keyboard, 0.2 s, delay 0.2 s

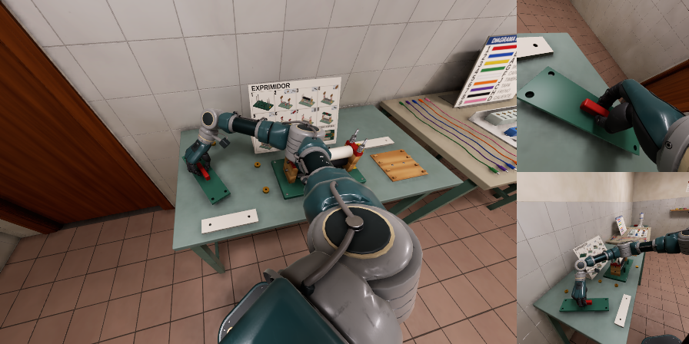R -228 552 441, 0 100 0, -81 0 -58, 13, tips 14 32 124, 23 59 126, 6 60 125, -10 41 56, -22 41 52. Base. Head -43 52. Camera 607, 0 79 62, 100 0 0

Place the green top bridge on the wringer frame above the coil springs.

> d31 r26 w3 e8 x13
